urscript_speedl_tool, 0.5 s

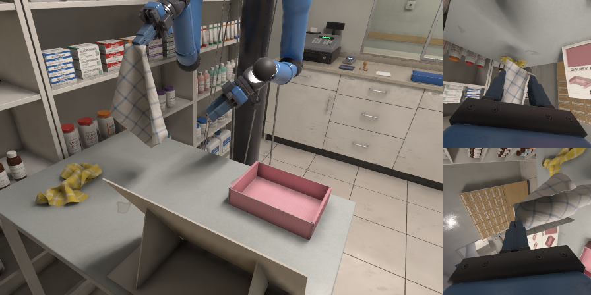R -229 159 857, -42 53 -73, 27 85 46, 2. L -17 378 881, -75 64 -19, 21 -5 -98, 48. Base. Camera 1439, 2 50 87, 100 -4 0

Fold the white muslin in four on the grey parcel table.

speedl(in_tool([0.000, 0.000, 0.000, 0.00, 0.00, 0.00]), a=5) # right
rq_move(255) # right
speedl(in_tool([-0.038, 0.010, 0.078, -0.51, -0.31, -0.27]), a=5) # left
rq_move(149) # left
set_base([0.000, 0.000, 0.000])
